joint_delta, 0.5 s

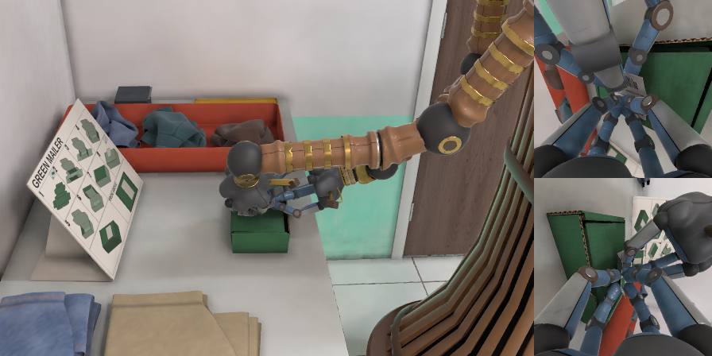R joints -37 -12 -3 87 -76 -39 133, 599 -18 94, 94 0 -35, 25 -71 66, 15, tips 0 -19 179, 16 0 177, 0 15 177, -20 0 178. L joints -32 22 36 67 26 -88 -51, 662 -18 81, -2 -62 -79, -69 58 -44, 1, tips 0 9 179, 8 -2 179, 0 -12 180, -7 -2 179. Torso joints 589. Base. Camera 661 1298 976, -3 -85 -53, -100 2 2

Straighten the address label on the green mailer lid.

R498490493510497491505485t500508496i492500496m500492496r508500496 L498497500497499507499499t500471479i458502465m500544464r542502465 B500500500
